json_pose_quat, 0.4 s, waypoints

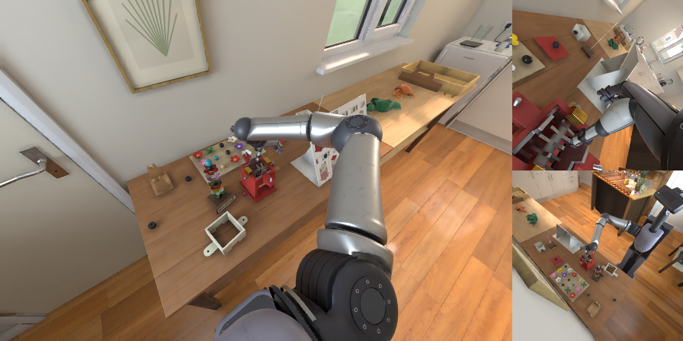R 501 -373 188, 0 -4 -100, 0 -100 4, 81, tips 13 -10 103, 17 87 105, 4 84 106, -10 85 103. Base. Head -35 50. Camera 114 -47 685, 53 -37 -77, -57 -82 0
{"arm": {"position": [0.501, -0.373, 0.188], "rotation": [0.023, 1.000, 0.001, -0.001], "gripper": 0.081, "thumb": [0.013, -0.010, 0.103], "index": [0.017, 0.087, 0.105], "middle": [0.004, 0.084, 0.106], "ring": [-0.010, 0.085, 0.103]}, "base": [0.000, 0.000, 0.000], "head": [-0.610, 0.871]}

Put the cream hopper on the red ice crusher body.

{"arm": {"position": [0.499, -0.369, 0.200], "thumb": [0.013, -0.002, 0.104], "index": [0.018, 0.085, 0.105], "middle": [0.004, 0.084, 0.105]}, "base": [0.000, 0.000, -0.001]}
